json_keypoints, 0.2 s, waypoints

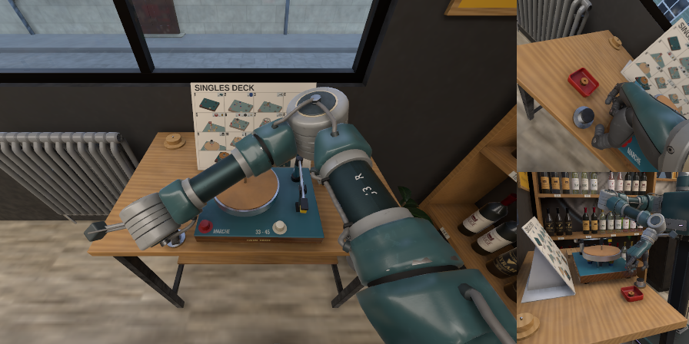R 455 112 856, 1 0 -100, 100 -2 1, 28, tips 16 17 106, 16 77 108, 7 43 74, -10 40 66, -22 39 59. Base. Camera 132 -22 1344, 68 -18 -71, -26 -97 0
{"arm": {"points": [453.8, 112.3, 975.5, 430.6, 112.7, 855.4, 478.6, 111.6, 855.7], "thumb": [15.8, 17.1, 106.5], "index": [16.0, 76.9, 107.6], "middle": [6.5, 43.4, 73.8], "ring": [-10.1, 40.3, 65.8], "little": [-21.6, 39.2, 59.4]}, "base": [0.0, 0.0, 0.000]}

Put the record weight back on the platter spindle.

{"arm": {"points": [449.7, 130.7, 964.2, 425.9, 131.2, 844.1, 474.2, 127.9, 844.3], "thumb": [15.7, 17.1, 106.4], "index": [15.7, 76.9, 107.5], "middle": [6.5, 43.4, 73.2], "ring": [-10.1, 40.1, 66.0], "little": [-21.4, 39.0, 59.4]}}
